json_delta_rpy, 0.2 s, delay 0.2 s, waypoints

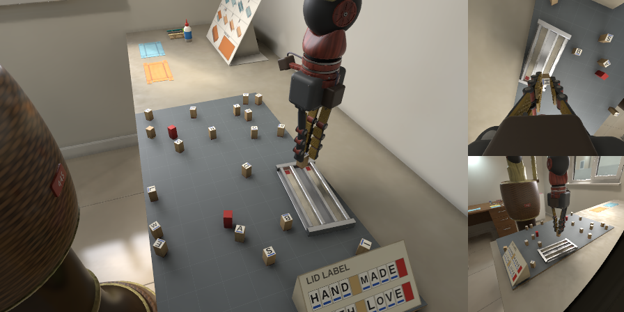R 675 23 135, 0 1 -100, -89 -45 0, 17. Camera 443 -407 522, 14 75 -65, 98 -20 -2

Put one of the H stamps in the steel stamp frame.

{"arm": {"position": {"x": -1.0, "y": -93.8, "z": -19.3}, "rotation": {"roll": -0.2, "pitch": -0.2, "yaw": -22.1}, "grip": 0.10}}
